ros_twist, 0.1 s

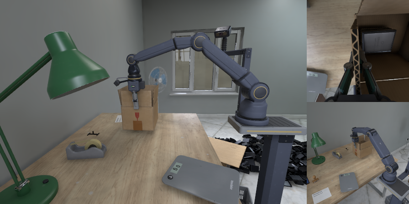R 646 -35 1051, 0 -7 -100, -4 -100 7, 3. Camera 475 722 1261, 11 -96 -24, -99 -10 -3

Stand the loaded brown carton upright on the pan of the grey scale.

twist: {linear: {x: 0.000, y: 0.003, z: 0.050}, angular: {x: 0.00, y: 0.00, z: 0.00}}
gripper: {position: 0.000}
